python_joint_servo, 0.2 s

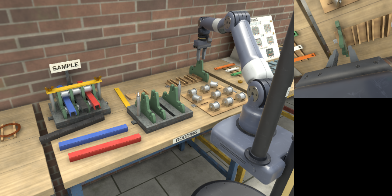R joints 19 58 38 0 84 -19, 652 -203 141, 0 0 -100, 0 100 0, 34. Torso joints 484. Base. Camera -373 806 633, 75 -44 -50, -51 -86 0
arm.servo_j([0.330, 1.017, 0.659, -0.001, 1.467, -0.326])
arm.gripper.move(0.034)
torso.move(0.484)
base.move(0.000, 0.000, 0.000)

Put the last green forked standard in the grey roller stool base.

arm.servo_j([0.332, 1.028, 0.693, 0.004, 1.417, -0.328])
